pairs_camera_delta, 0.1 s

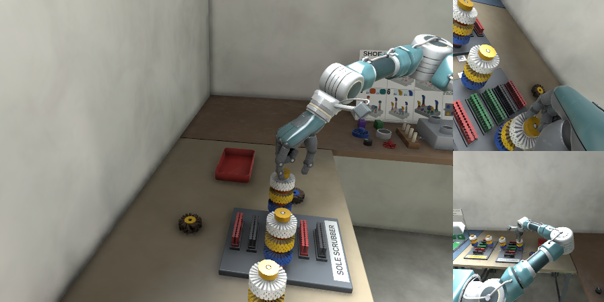R 156 47 743, 0 89 45, -95 14 -27, 28, tips 15 17 124, 17 78 126, 6 43 74, -10 40 66, -22 39 59. Base. Camera 538, 1 -89 -45

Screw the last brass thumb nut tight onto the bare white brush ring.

position x=-18 y=-2 z=+6 rotation rx=+0.0 ry=-0.2 rz=-0.1 grip=+1 thumb thumb_x=+0 thumb_y=+0 thumb_z=+0 index index_x=-2 index_y=+3 index_z=+0 middle middle_x=+0 middle_y=+0 middle_z=+0 ring ring_x=+0 ring_y=+0 ring_z=+0 little little_x=+0 little_y=+0 little_z=-1 | base forward=+0 left=+0 turn_left=-0.1
